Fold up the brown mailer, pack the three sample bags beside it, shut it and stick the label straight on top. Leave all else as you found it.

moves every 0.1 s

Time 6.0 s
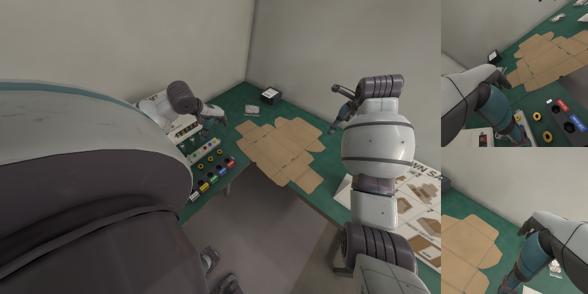C553 R634617373500600501574499568085t521486652i522629653m508554593e597612253 L494627370501600501425501434085t521514652i522371653m508445593e379617306

R500511496502492499500t500506501i500486502e518502479 L529506509500516500500t500494502i500513502
R502515495502490499500t500509501i500485501e522502474 L536508512500520500500t500491501i500514501
R502515495503489500500t500511500i500488500e520501474 L537508512500520500500t500489501i500511500
R501514494503489500500t500511500i500489500e514504477 L537507512500520500500t500489500i500511500
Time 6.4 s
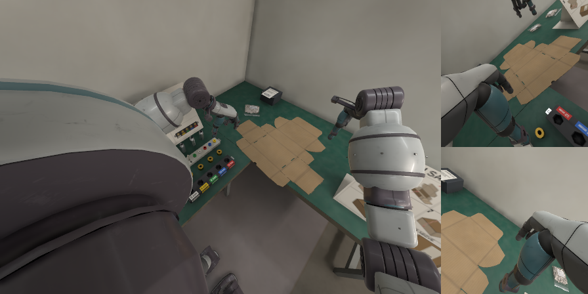C553 R634623371502600503563496578065t522498653i522611654m508554593e604613244 L509630375500600501410500457065t522503654i522388654m508445593e384611322

R500513494503490499500t500511500i500489496e508507480 L536506512500520499500t500490500i500511497
R499515494503490499500t500511500i501489491 L535507512499520499500t499490499i500511491
R500514495503490500500t500510500i500494492 L536507512499520499500t500490499i501508490
R501513495503489500500t500510494i501496492e509503481 L537507512500520499500t500491496i501504492
